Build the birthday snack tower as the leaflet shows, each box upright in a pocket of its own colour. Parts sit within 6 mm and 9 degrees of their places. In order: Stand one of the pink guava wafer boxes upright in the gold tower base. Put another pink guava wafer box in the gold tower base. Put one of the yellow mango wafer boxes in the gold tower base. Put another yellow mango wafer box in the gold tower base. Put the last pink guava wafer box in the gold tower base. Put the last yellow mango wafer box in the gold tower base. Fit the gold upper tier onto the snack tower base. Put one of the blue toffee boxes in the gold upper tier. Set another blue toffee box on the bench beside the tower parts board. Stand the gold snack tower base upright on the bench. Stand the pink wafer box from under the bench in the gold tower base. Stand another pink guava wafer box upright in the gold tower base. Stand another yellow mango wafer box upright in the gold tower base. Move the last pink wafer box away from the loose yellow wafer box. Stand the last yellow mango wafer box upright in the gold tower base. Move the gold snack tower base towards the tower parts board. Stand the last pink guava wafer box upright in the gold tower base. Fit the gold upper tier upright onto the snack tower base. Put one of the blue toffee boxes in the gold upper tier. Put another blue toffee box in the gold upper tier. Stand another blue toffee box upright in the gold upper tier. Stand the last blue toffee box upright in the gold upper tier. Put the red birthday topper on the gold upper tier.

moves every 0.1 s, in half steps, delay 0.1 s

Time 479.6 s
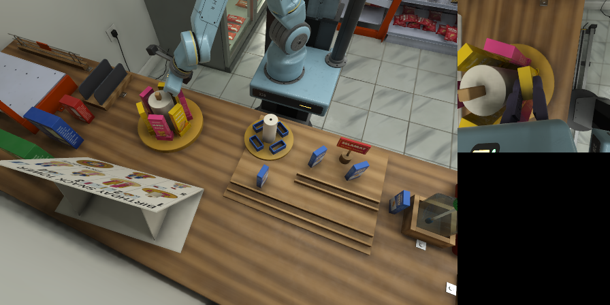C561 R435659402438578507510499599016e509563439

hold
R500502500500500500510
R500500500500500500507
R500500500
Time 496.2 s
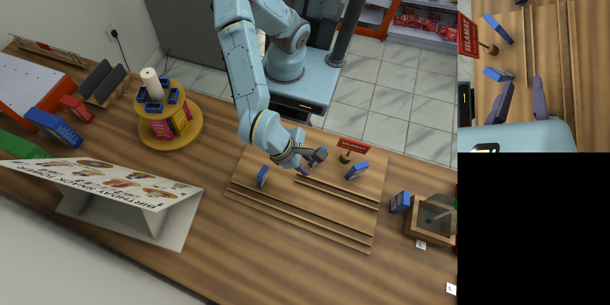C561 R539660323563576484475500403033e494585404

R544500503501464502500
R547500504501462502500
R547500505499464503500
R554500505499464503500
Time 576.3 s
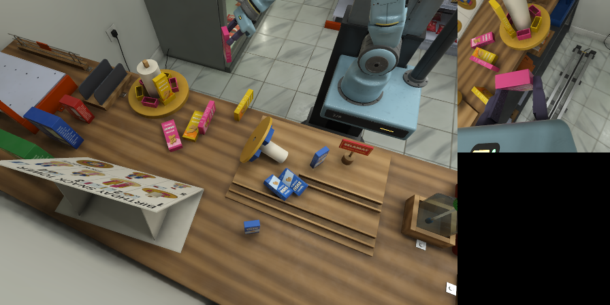C561 R482647447424562480475499597043e580561439

B499448500
B499443500
B500444500
B500447501
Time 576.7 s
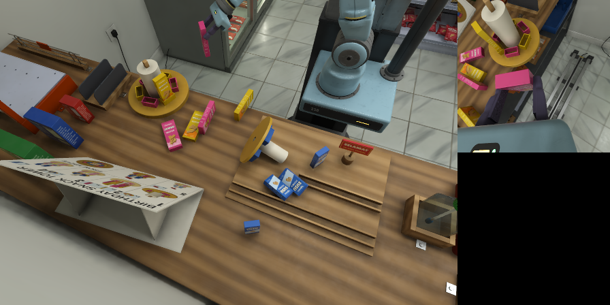C561 R461647457424562480475500597043e561561448

B500455501
B499466500
B499480500
hold
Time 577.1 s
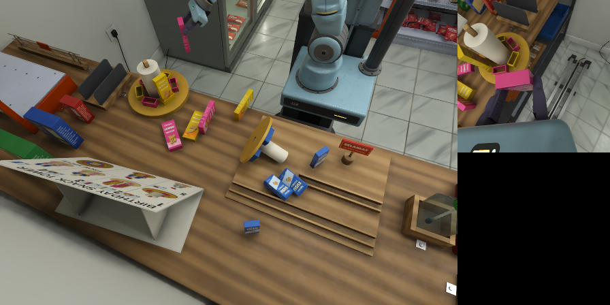C561 R444648464424562480474500597043e542561456

hold
hold
hold
hold
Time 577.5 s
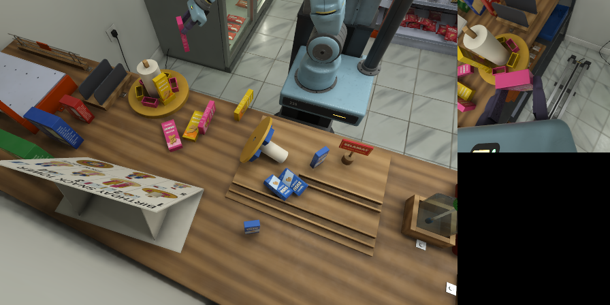C561 R444647464424562480474499597043e541561456

hold
R496498488
R491496473
R481492449497502504500
R474488430493504508500
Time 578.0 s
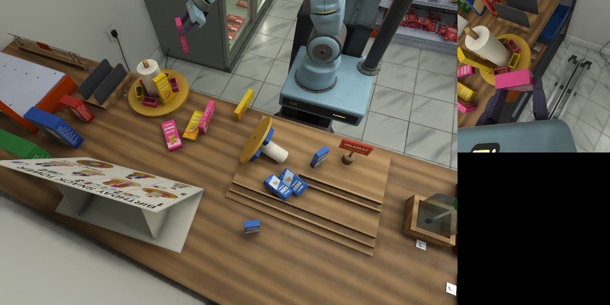C561 R443647461424562480474500597043e541561456

R471488414490504512500
R473492413490502512500
R478504419490500512500
R486518431492498511500
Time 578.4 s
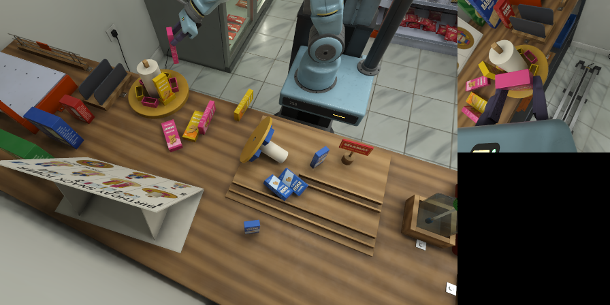C561 R437645444420555478477504597043e538561450

R494532447493496508500
R497542463496498504500
R498538483497500504500
R498532492
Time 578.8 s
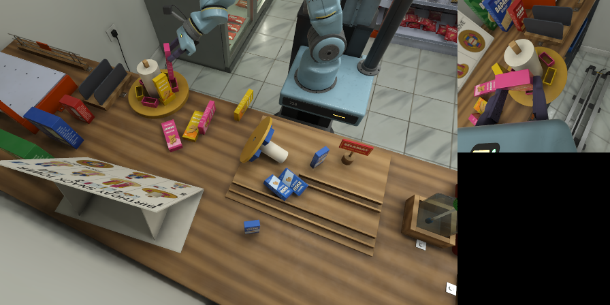C561 R434651432417550475475507597043e531564445

R499520498
R500510500
hold
hold
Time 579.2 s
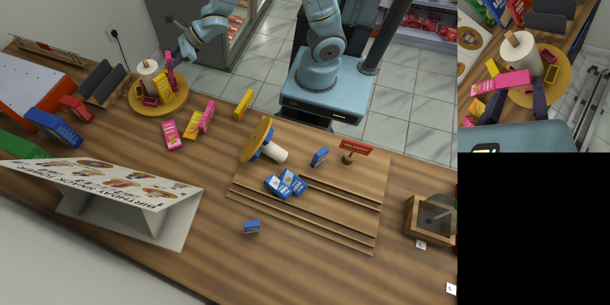C561 R434656431417549474475508596043e526566444

hold
hold
hold
R502500499
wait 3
R501506502500498500500
